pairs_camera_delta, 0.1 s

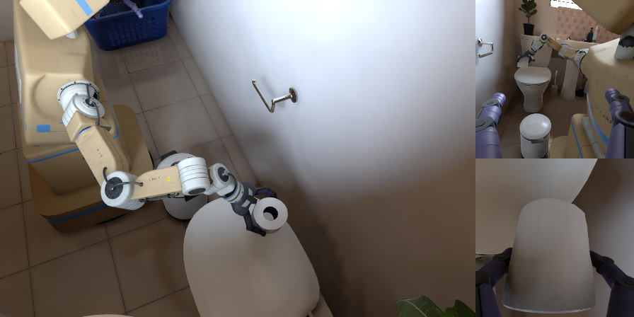R 91 164 1049, 65 47 59, 38 -88 29, 88, tips 0 -57 146, 0 47 147. L -422 -507 1268, 30 84 -46, -93 16 -32, 126, tips 0 75 146, 0 -74 147. Camera 1537, 2 -55 -83

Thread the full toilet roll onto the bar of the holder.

R: position x=-17 y=-47 z=+17 rotation rx=+8.3 ry=-1.8 rz=-2.8 grip=-15 thumb thumb_x=+0 thumb_y=+9 thumb_z=+1 index index_x=+0 index_y=-14 index_z=+0 | L: position x=+0 y=+0 z=+0 rotation rx=+0.0 ry=+0.0 rz=+0.0
